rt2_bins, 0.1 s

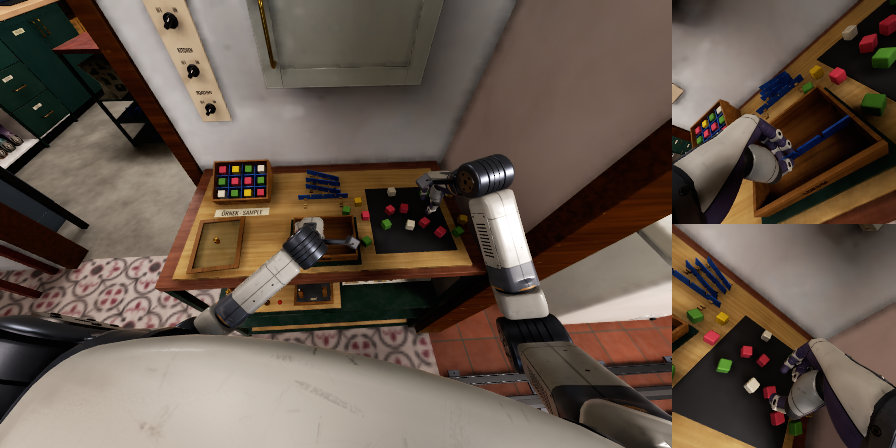R 588 -155 154, 0 0 -100, 97 24 0, 21, tips 15 21 124, 16 72 125, 6 44 75, -10 40 66, -21 39 59. L 457 139 53, 8 3 -100, -97 -25 -9, 0, tips 15 -39 124, 24 -53 125, 6 -53 125, -10 -43 56, -22 -42 51. Base. Camera 121 14 643, 57 11 -81, 20 -98 0

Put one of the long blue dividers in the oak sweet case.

0 128 128 128 128 128 128 199 128 128 128 128 128 128 128 128 128 128 128 128 128 128 128 129 128 128 128 128 128 255 128 128 128 128 128 128 128 128 128 128 128 128 128 128 128 128 128 128
